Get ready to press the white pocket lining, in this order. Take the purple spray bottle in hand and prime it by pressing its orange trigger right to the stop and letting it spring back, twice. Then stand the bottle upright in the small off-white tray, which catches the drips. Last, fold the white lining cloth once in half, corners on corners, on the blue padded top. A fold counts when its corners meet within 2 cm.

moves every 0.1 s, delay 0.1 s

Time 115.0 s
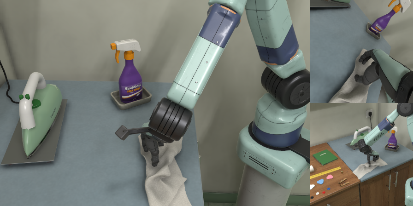C535 R499654409501600500474501596044t515517624i524576625m506576625r490540566l478540559e553535433

R500503500t500501501i500500501
R498502502
R496502504t500506500i500498500m500498500r500500499
R492502508t501510499i500496500m500496500r500500497l500500497
R488502512t501508499i500498500l501500497
R485502515i500499500r500500497
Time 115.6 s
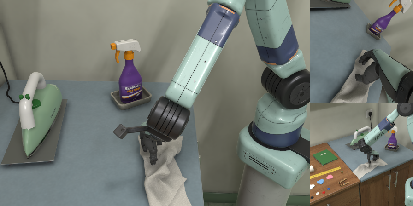C535 R498654410501600499474501596036t515521624i523572625m506573625r490540564l478540558e553535434

R483502518m500498500r500500497l500501498
R481502519i501501500m500499500r500501498
R481502520t501500500r500501499l500501500
R481502520r500501501l501499501
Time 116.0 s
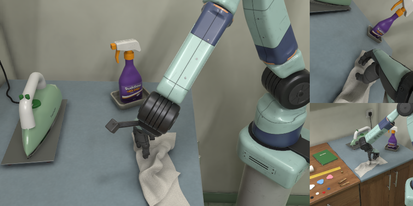C535 R491654416501600499474501596032t515523624i523570624m506570624r490541561l478541555e552536436

R482502519i500502501r500500502l501499502
R485502516t501501500
R488502513m500501501r500500502l500500502
hold
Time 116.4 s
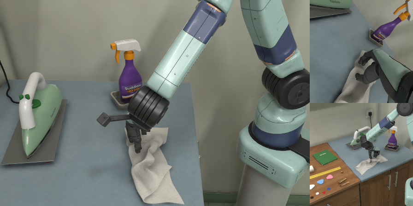C535 R486654421501600499473501596033t515522624i523569625m506570625r490541563l479540557e550537438

R496502505
hold
hold
Rr500500501
hold
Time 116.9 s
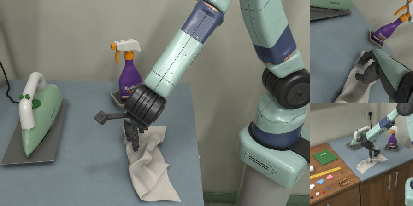C535 R485654422501600500474501596033t515522624i523569625m506570625r490541565l479540558e550537438

R500493500t501507499i501500500m500498500
R500480500t501515497i500496499m500494498r500500498l500500499
R507472495500498500500t502523494i499490498m500490497r500500497l500500498
R520471486500495500500t502522493i499489497m500489496
R534479476500491500500t501514496i499492498r499500497l501501498
